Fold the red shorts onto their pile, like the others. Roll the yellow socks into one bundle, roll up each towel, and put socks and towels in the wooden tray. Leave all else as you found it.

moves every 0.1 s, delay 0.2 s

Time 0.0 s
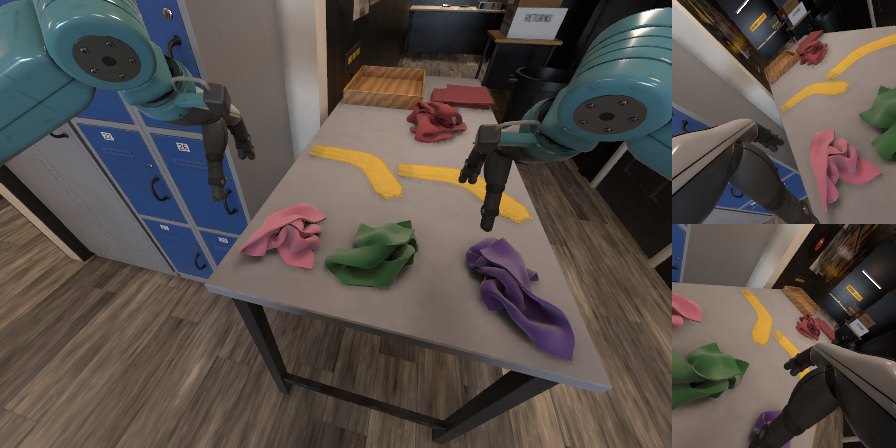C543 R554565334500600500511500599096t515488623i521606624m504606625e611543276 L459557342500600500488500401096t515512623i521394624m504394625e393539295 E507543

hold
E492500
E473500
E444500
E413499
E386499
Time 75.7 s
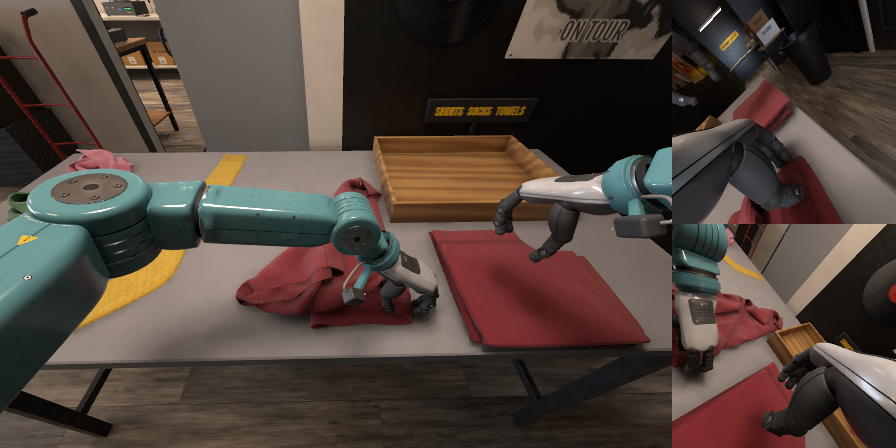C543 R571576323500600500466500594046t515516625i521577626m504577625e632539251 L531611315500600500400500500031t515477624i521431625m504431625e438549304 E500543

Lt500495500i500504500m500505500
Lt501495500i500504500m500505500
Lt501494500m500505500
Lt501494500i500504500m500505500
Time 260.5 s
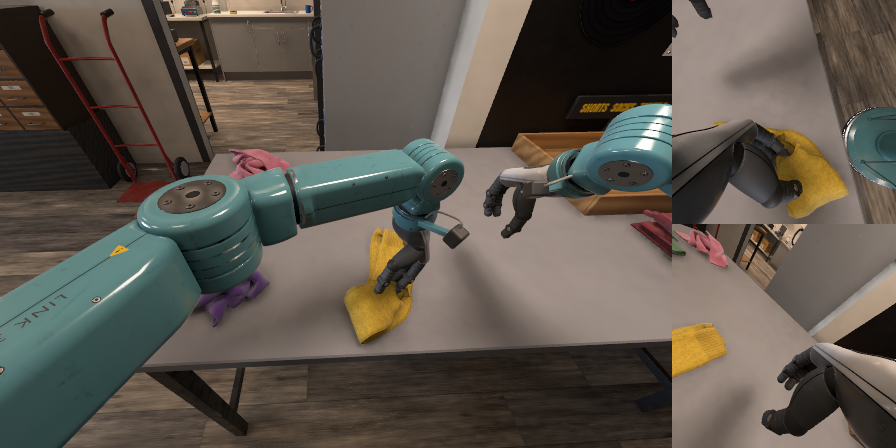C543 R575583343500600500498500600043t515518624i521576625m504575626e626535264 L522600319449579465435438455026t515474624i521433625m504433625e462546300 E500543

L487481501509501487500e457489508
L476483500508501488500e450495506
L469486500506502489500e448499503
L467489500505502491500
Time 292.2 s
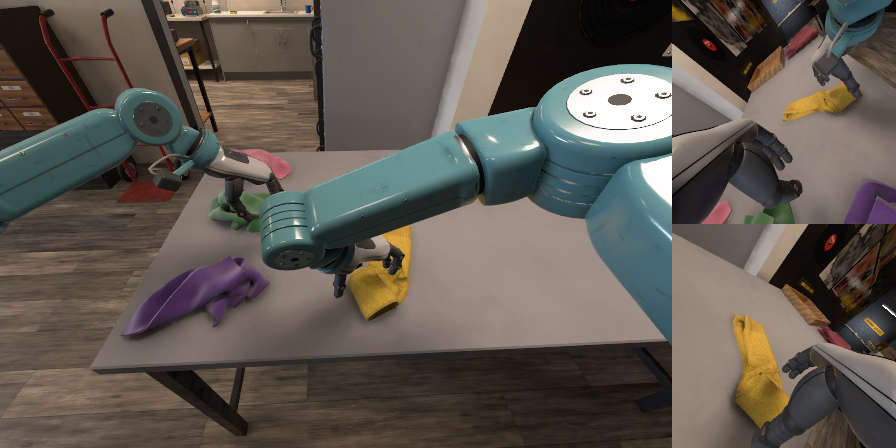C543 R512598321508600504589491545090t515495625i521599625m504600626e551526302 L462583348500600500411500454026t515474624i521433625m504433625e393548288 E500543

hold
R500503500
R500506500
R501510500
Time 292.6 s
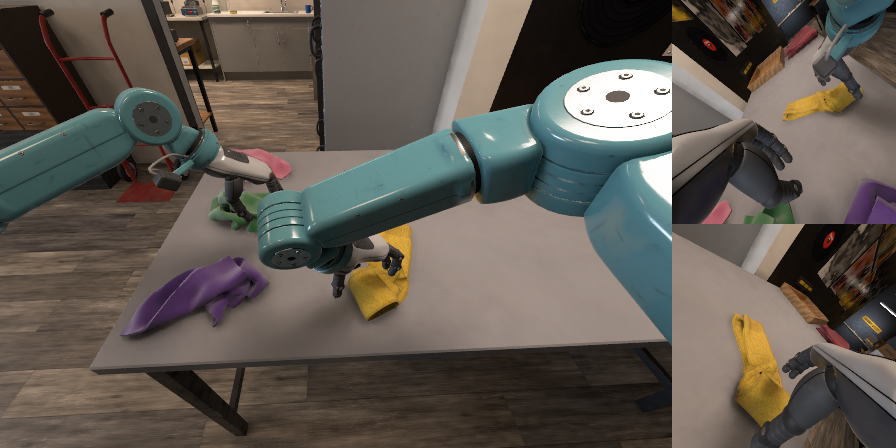C543 R512598321508600504589491545090t515495625i521599625m504600626e551526302 L463583348500600500411500454026t515474624i521433625m504433625e393548288 E500543

R500513500
R500515500
R500514500
R500514500e501515502
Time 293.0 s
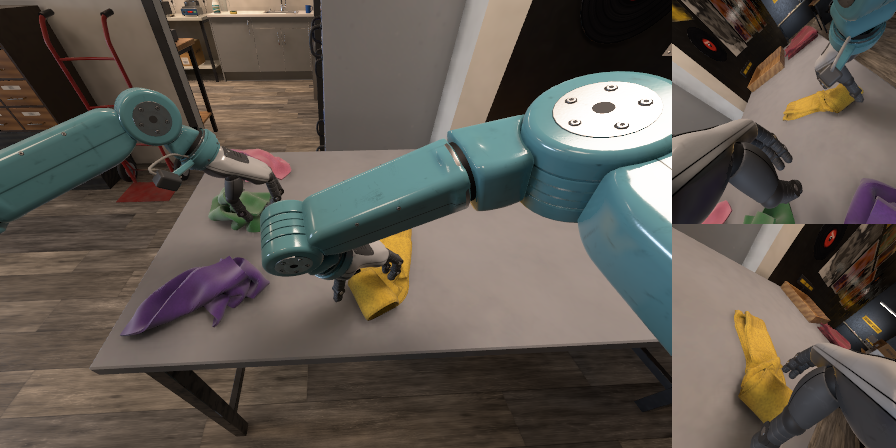C543 R512603321508600504589491545090t515495625i521599625m504600626e550529303 L462583348500600500411500454026t515474624i521433625m504433625e393548288 E500543

R500514500e501517502
R500512500e500512501
R500508500e500507501
R500504500
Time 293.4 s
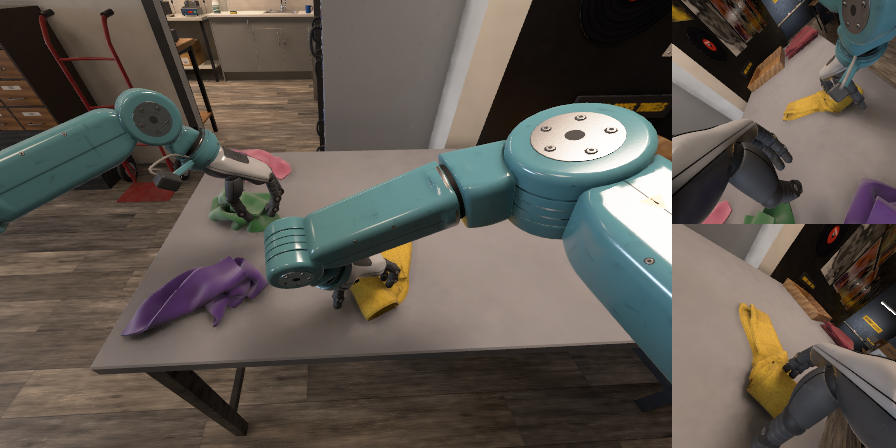C543 R512609321508600504589491545090t515495625i521599625m504600626e550535303 L462583348500600500411500454026t515474624i521433625m504433625e393548288 E500543

hold
hold
hold
hold
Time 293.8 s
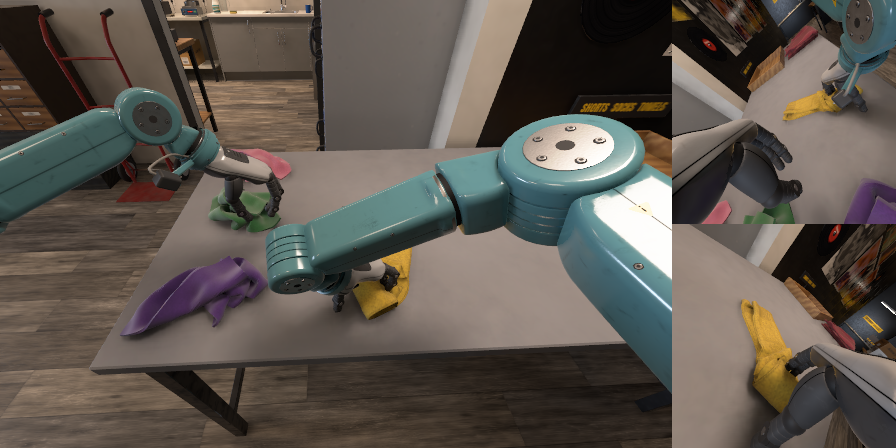C543 R512610321508600504589491545090t515495625i521599625m504600626e550536303 L462583348500600500411500454026t515474624i521433625m504433625e393548288 E500543

R499500500t500501500i500497500m500499500
R499500499t500507500i500492500m500493500e502505500
R498500499t500510500i500488500m500489500e502506500
Rt500509500i500489500m500489500
R498501499t500509500i500489500m500489500
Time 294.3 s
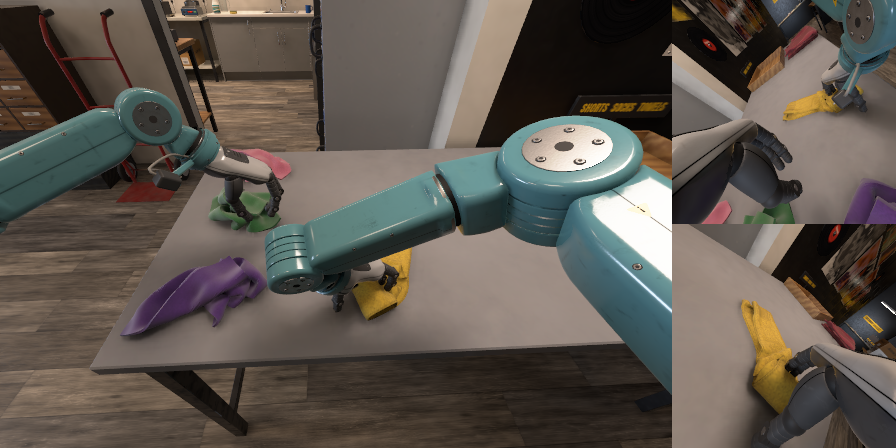C543 R511610321508600504589491545085t515497625i521595626m504598626e551537303 L462583348500600500411500454026t515474624i521433625m504433625e393548288 E500543

R498500499t500509500i500489500m500488500e501506501
R498500499t500508500i500489500m500488500
R499500499t500508499i500488499m500487499
R498500499t500509499i500487499m500487499
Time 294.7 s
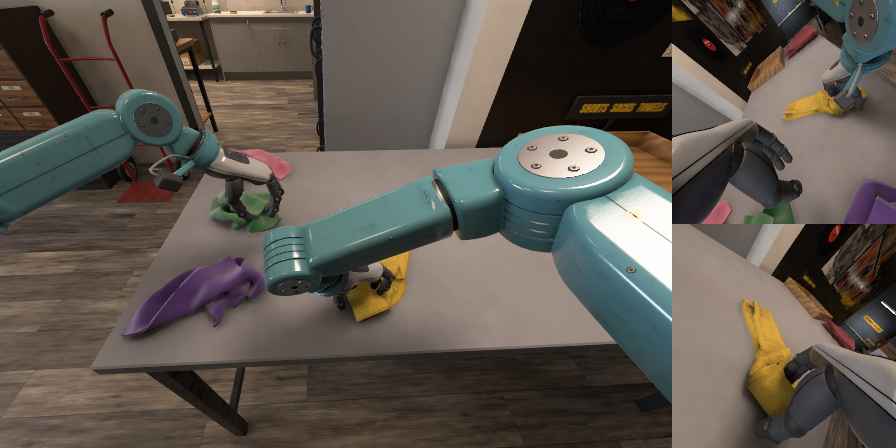C543 R511610320508600504589491545055t515510625i521579626m504581626e551539304 L463583348500600500411500454026t515474624i521433625m504433625e393548288 E500543

R498500499t500510500i500488500m500487500
Rt500510500i500491500m500490500
R499500499t500510500i500496500m500495500e502507500
R498500499t500511500i500497500m500497500e502510500
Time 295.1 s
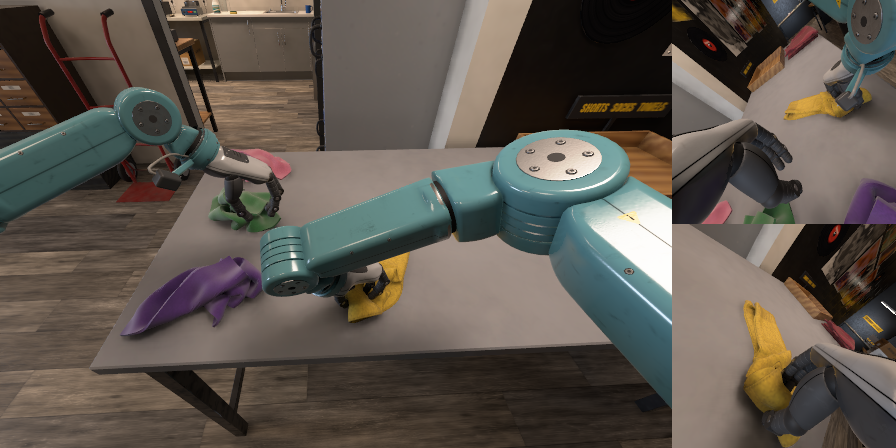C543 R510610320508600504589491545032t515519624i521566625m505567625e550539304 L462583348500600500411500454026t515474624i521433625m504433625e393548288 E500543

R498501499t501511497i499492498m500495498e501509500
Rt502521492i499483494m500490496
R499500499t502524491i499481493m500488496
R499500499t501517494i499487495m500492498
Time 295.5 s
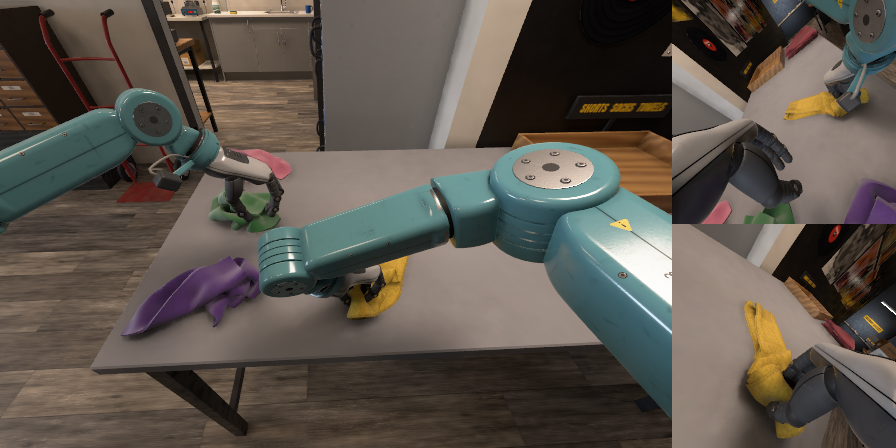C543 R509611320508600504589491545014t516531624i521560625m505561625e550542304 L462583348500600500411500454026t515474624i521433625m504433625e393548288 E500543

R498500499t501514495i499489496
Rt501512496i499490497
R498500499t500508498i500492498m500496499e501507500
R498501499t500505499i500494499m500497500e502510500
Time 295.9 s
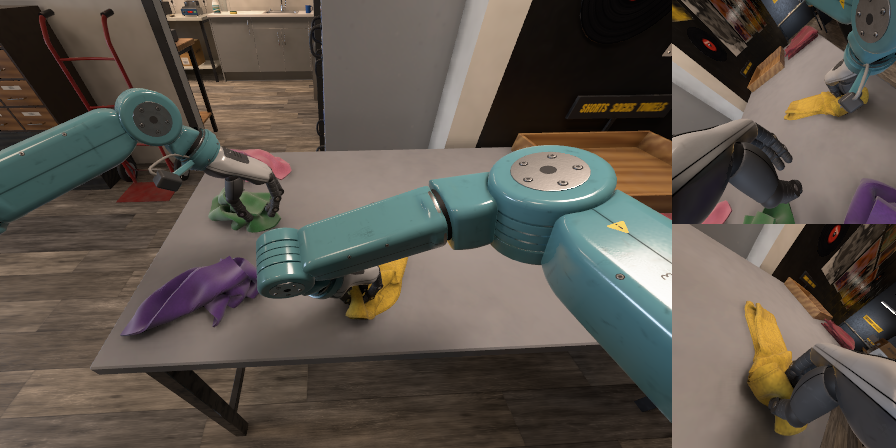C543 R509611319508600504589491545006t516535623i520555624m504555624e550543304 L462583348500600500411500454026t515474624i521433625m504433625e393548288 E500543

Rt500504499i500495499e501508500
R499500499t500503499i500496499
R498500499t500503500i500497500
Rt500502500m500498500
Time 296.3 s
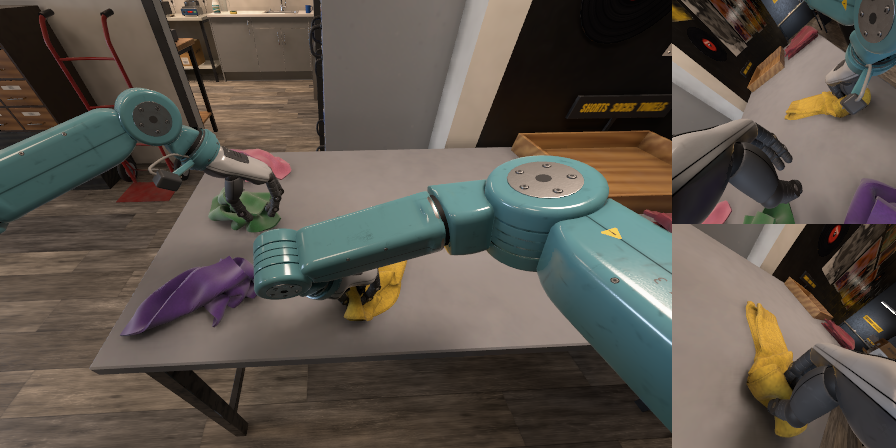C543 R508611319508600504589491545007t516532624i521554625m504554625e550546303 L462583348500600500411500454026t515474624i521433625m504433625e393548288 E500543

Ri500498500m500499500
Rm500498499
Rm500498499
hold
hold
Rt499503500
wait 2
Ri500497499m500498500
R500500500
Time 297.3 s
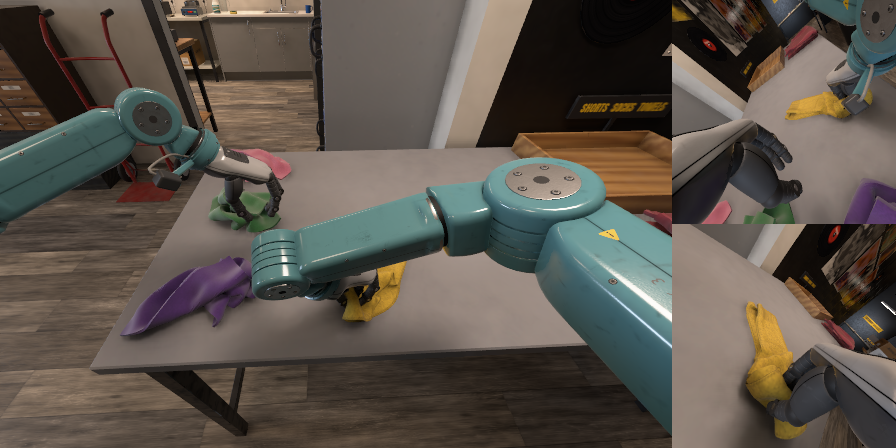C543 R508610319508600504589491545009t515530625i521554626m504554626e550546303 L462583348500600500411500454026t515474624i521433625m504433625e393548288 E500543

R500497500499500502500
R501494501498499503500t500504499e506491501
R502491501497499505500m500498499e510486501
R502488501497499507500e514484501
R503486502496498507500e517484501
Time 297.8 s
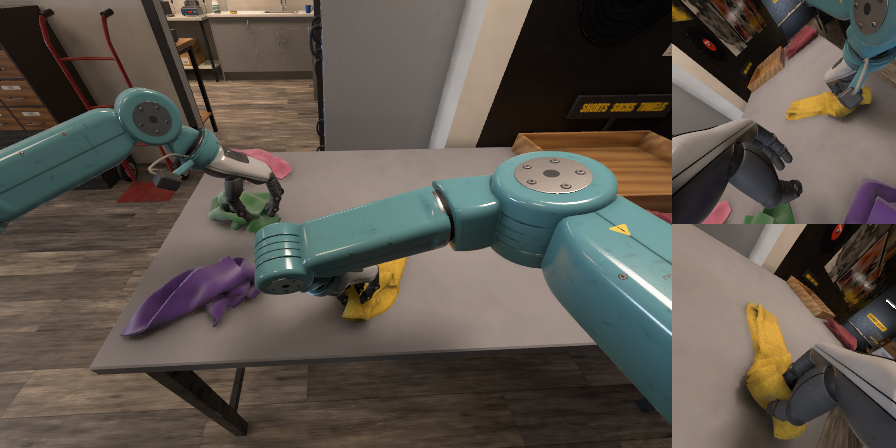C543 R508608319503600502589496546008t515531625i521554626m504553626e552543304 L462583348500600500411500454026t515474624i521433625m504433625e393548288 E500543

R504486502495497507500e518484500
R504486502495497508500e519483499
R504486502496497509500e521487499
R505487503495497509500e524491498
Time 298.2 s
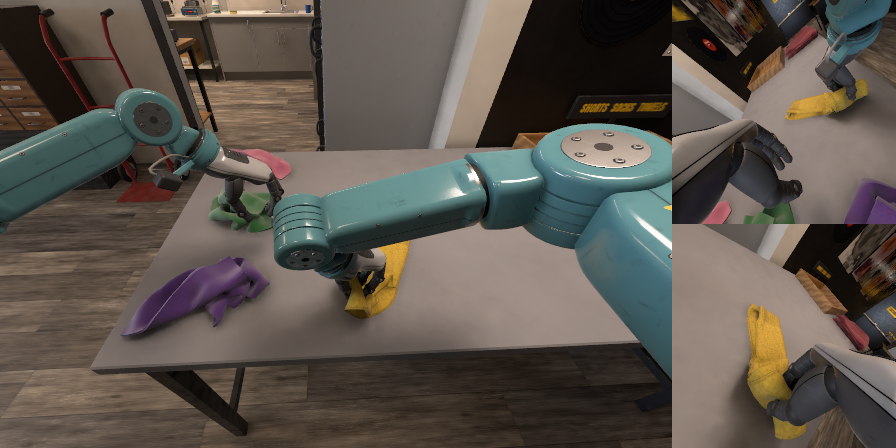C543 R509603319494600496587507549008t515531625i521554626m504553626e558538304 L462583348500600500411500454026t515474624i521433625m504433625e393548288 E500543

R506488504494497508500
R504490503496497507500
R503494501497497505500
R502497501498499503500
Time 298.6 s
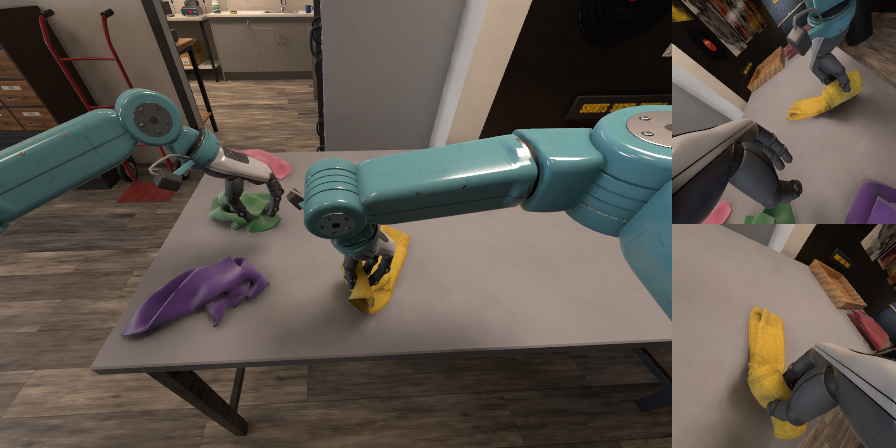C543 R510597321480597488582523552008t515530625i521554626m504553626e569533303 L462583348500600500411500454026t515474624i521433625m504433625e393548288 E500543

hold
hold
hold
hold
hold
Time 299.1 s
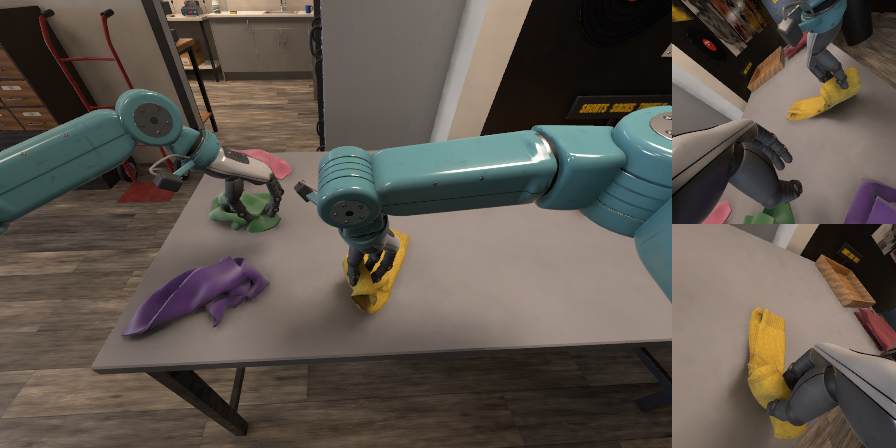C543 R511597321478597486581526552008t515530625i521554626m504553626e571533303 L462583348500600500411500454026t515474624i521433625m504433625e393548288 E500543

R500500500499499503500
R501501501497498506500
R503502502494497509500
R504503503492497511500
R504504504492496511500
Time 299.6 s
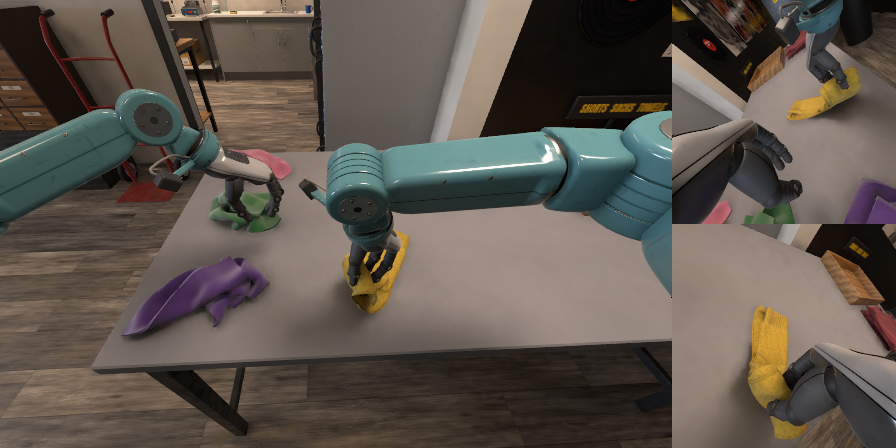C543 R511597321473595482578532553008t515530625i521554626m504553626e574534302 L462583348500600500411500454026t515474624i521433625m504433625e393548288 E500543

R504505504492495511500
R505506505492494511500
R505505506492494511500
R504506506491494511500
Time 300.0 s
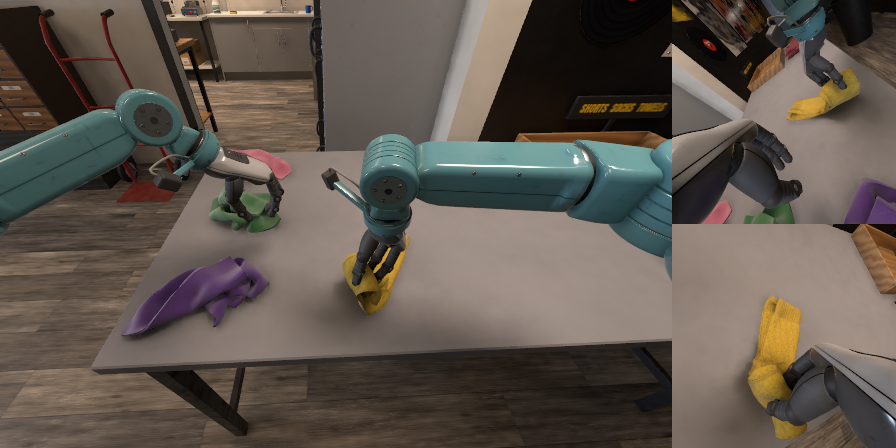C543 R512598322459586469568551553008t515530625i521554626m504553626e582538301 L462583348500600500411500454026t515474624i521433625m504433625e393548288 E500543

R504506506491494510500
R505507507491493509500
R505507508491492509500
R505508509492491508500
